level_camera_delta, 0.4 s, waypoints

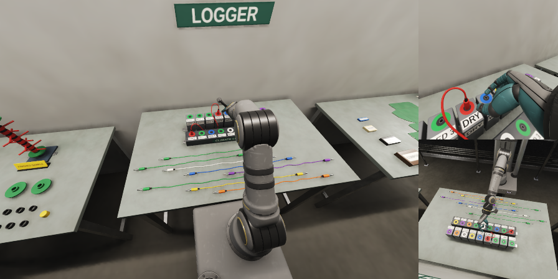R 93 531 672, -46 74 49, 71 -2 71, 13, tips 12 21 104, 13 58 105, 6 36 62. Base. Camera 1546, 0 77 64, 100 0 0

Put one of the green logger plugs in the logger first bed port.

R531467472490484469500t501500500i500500500m499500500 B500500500
